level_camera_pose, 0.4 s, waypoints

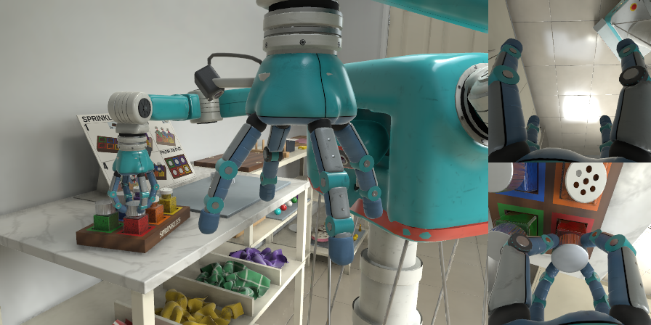R -238 246 792, 0 100 0, 65 0 -76, 39, tips 0 -26 122, 26 0 122, 0 26 122, -26 0 122. L 44 97 297, 0 100 0, -27 0 96, 126, tips 0 73 123, 73 0 123, 0 -73 123, -73 0 123. Base. Camera 335, 0 18 98, 100 -1 0
R441561448500600500565500424039t500500500i500500500m500500500r500500500 L511524324500600500473500596126t500500500i500500500m500500500r500500500 B500500500

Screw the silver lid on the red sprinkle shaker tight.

R440562448500600500493500400020t500524488i465500477m500465478r534500480
